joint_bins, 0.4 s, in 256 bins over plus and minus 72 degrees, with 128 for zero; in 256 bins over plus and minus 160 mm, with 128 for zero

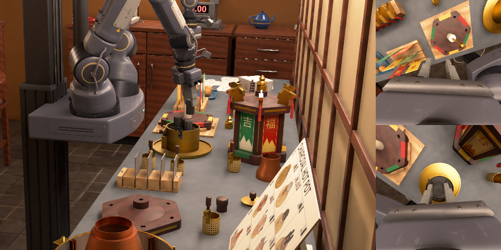R joints -26 34 13 121 -43 33 29, 350 12 168, 15 14 -98, 70 -72 0, 28. L joints 8 -7 -10 122 -23 61 -32, 292 344 260, 0 0 -100, -42 -91 0, 37. Torso joints 529. Base. Camera 579 -1893 651, -12 95 -28, 99 13 4

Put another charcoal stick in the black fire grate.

125 135 121 129 121 119 134 56 128 128 128 128 128 128 128 85 128 128 128 128
